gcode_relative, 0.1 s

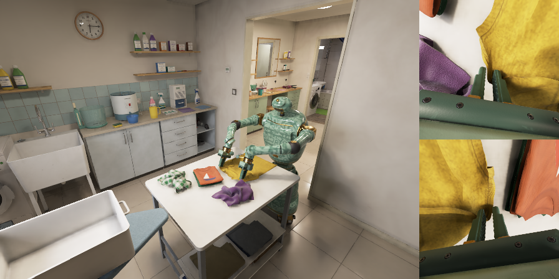R 747 -98 833, 42 0 -91, 91 2 42, 14. L 738 128 828, 40 2 -91, -91 -3 -40, 14. Base. Camera 1607 931 1637, -54 -74 -40, -80 60 -2

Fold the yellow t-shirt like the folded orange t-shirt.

T1 G91 G1 X1.8 Y-0.2 Z-0.5 A0.0 B0.0 C0.0 S22.1
T2 G91 G1 X1.6 Y-0.5 Z-0.2 A0.0 B0.0 C0.0 S22.4
